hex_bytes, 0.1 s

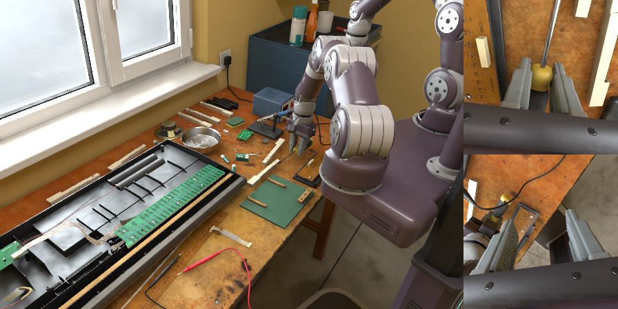R 420 512 1225, 0 100 0, 100 0 9, 60. L 262 752 1126, -1 100 1, -74 -1 68, 25. Base. Camera 1553, 2 57 82, 100 -4 0

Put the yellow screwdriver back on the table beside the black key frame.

8008008008008008005D07E280085180180D810D54800800800
